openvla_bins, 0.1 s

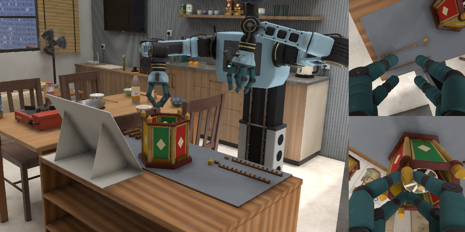R -69 -50 1606, -3 100 1, 100 3 -5, 13, tips 18 -14 130, 19 15 131, -19 6 131, -19 -5 131. L 231 -101 1407, -17 97 18, -45 -24 86, 24, tips 19 20 131, 19 -20 131, -19 -20 131, -19 20 131. Base. Camera 590, 2 -97 -25

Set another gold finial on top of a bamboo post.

128 130 128 128 128 128 0 128 128 128 128 128 128 128 128 128 128 128 128 128 128 128 128 128 128 54 128 128 128 128 128 128 128 128 128 128 128 128 128 128 128
